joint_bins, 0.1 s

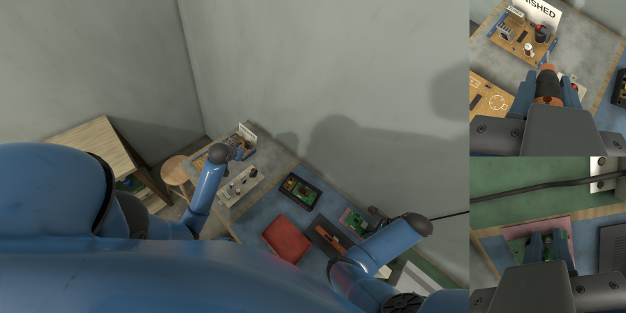R joints 46 14 87 0 -101 77, 388 -534 828, -1 0 -100, -85 53 0, 16. L joints -10 0 131 0 -88 0, 525 137 1027, 67 -12 -73, -17 -99 0, 33. Torso joints 708. Base. Camera 98 22 1622, 54 17 -83, 30 -95 0

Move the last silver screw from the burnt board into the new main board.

128 128 129 128 126 128 87 128 128 128 128 128 128 62 128 128 128 128
